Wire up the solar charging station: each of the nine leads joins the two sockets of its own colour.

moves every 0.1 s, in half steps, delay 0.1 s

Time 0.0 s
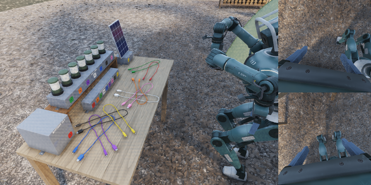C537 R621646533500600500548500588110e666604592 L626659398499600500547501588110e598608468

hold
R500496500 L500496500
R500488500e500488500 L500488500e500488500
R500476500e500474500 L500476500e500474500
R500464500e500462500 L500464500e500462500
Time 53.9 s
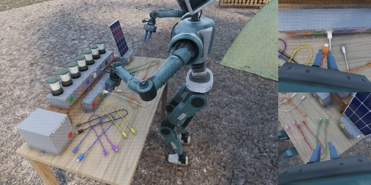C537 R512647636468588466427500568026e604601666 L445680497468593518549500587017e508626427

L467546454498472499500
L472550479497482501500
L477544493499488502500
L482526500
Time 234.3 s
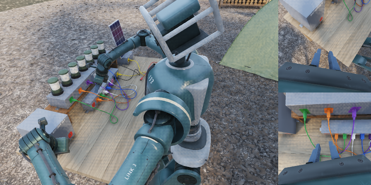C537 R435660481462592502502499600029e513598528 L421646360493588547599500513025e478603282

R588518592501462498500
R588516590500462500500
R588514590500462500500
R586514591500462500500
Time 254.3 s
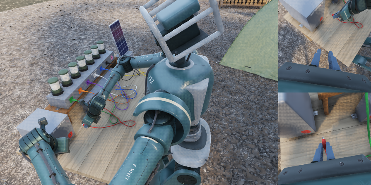C537 R419686430451586517531499595011e478621485 L421647360493588547599500513025e478603282

R478516455
R468522443500502500500
R460522446
R457518457e492506437
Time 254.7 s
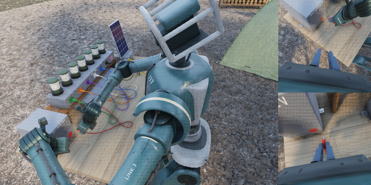C537 R413691419452586518532499595011e476624473 L421647360493588547599500514025e478603282

R459512479
R464506495
R470502505
R476500508
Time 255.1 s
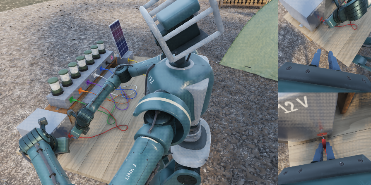C537 R405692417452586517532499595011e475625466 L421647360493588547599500513025e477603282

R473498509499500502500
R469498511502500505500
R469498511
R471498512501500507500
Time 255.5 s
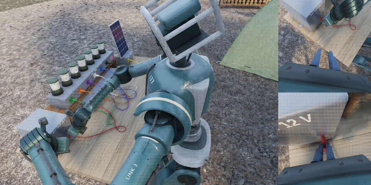C537 R403692418452586517532499595011e475625464 L421646360493588547599501513025e478603282

R472498510
hold
R474500511503500508500
hold
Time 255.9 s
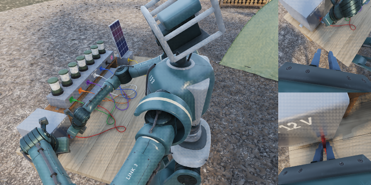C537 R402692418452586517532499595011e475625463 L421646360493588547599501513025e478603282

R475500510
R483500507500500504500
R489500503
R497500501499500502500
R504500500
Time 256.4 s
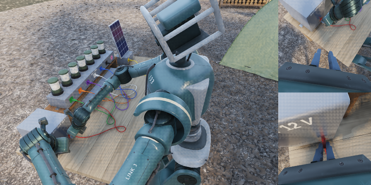C537 R402692418452586518532499595011e475625464 L421647360493588547599501513025e477603282

R505500498
hold
hold
R497500501499500497500
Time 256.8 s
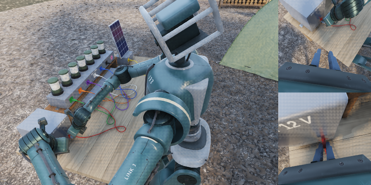C537 R402692418451586517532499595011e475625465 L420647360493588547599500514025e477603282

R492500503
R495500502
R499500502501500503514
R500500500
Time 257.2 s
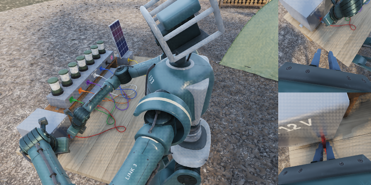C537 R402692418452586517532499595015e475625464 L421647360493588547599500513025e478603282

R502502501500500500500
hold
R500500500
hold
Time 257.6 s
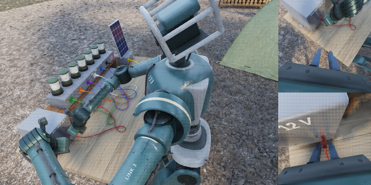C537 R402692418452586517532499595025e475625464 L421647360493588547599500513025e478603282

hold
hold
R504492500e497488505
R510482498
R518462496500498500500
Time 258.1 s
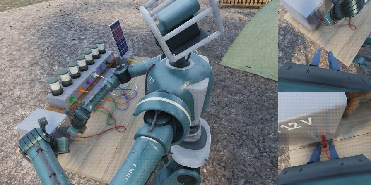C537 R403691418452586517532499595025e475623465 L421647360493588547599500513025e478603282

R530448495498498499509
R545436500498496499500
R561436509499496497500
R581444521499494497500e507468569
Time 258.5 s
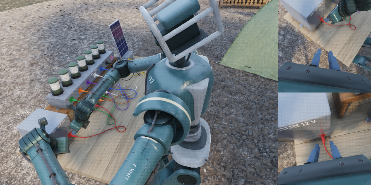C537 R412678418452587515530500595034e475618474 L421647360493588547599500513025e478603282

R598458532500492496500e515470580
R605468545500488496500
R603474553500486496500
R592484570500480496500
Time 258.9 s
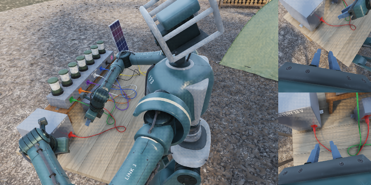C537 R433671426453588510522500598034e479613492 L421647360493588547599500513025e478603282

R580492586500476496500e562480611
R567500602499470493500
R560504607499468493500
R555506612500466496500
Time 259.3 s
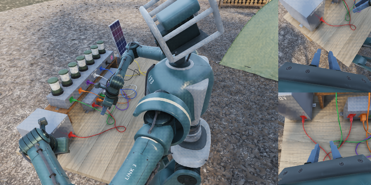C537 R447670446455589501502500600034e496610516 L421647360493588547599500513025e478603282

R555506612500466496500e632480597
R555504612501466494500e639474580
R555504612500466496500e646478562
R555504612502466496500e649480547
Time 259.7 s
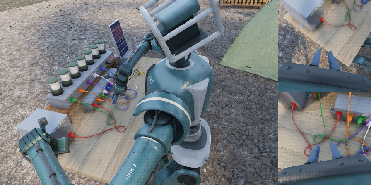C537 R459671469459591490478500597034e525605533 L421647360493588547599500513025e478603282

R555504612502466496500
R553504611502466496500
R555504612504466497500
R561506608504466497500
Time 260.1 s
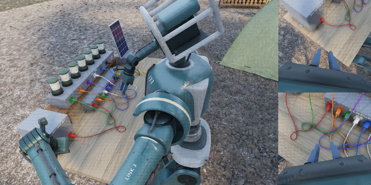C537 R471672492465592482455500589034e554604537 L421647360493588547599500513025e478603282

R570508601504466497500
R581512591503466499500
R590512582503466499500
R598514575503466499500
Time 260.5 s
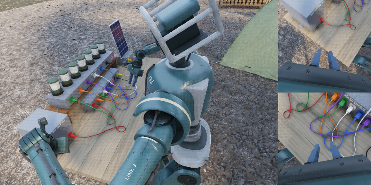C537 R487673512471593476436500577034e575603533 L421647360493588547599500513025e478603282

R602516573502466501500
R605516572500466500500e573504463 Le500498500
R605516572500466500500
R599518569502466501500
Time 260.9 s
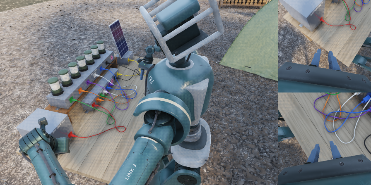C537 R509677527477592469419500559034e591604525 L421647360493588547599501513025e478603282

R597522565503468499500
R588528556503470499500
R577536546500472500500
R562538532500476500500e505506494
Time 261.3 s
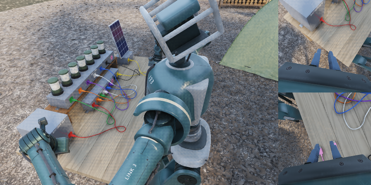C537 R528682538484593465409500541034e596603522 L421647360493588547599500513025e478603282

R545534521502482501500
R528524512503490499500
R514516507501494498500
hold
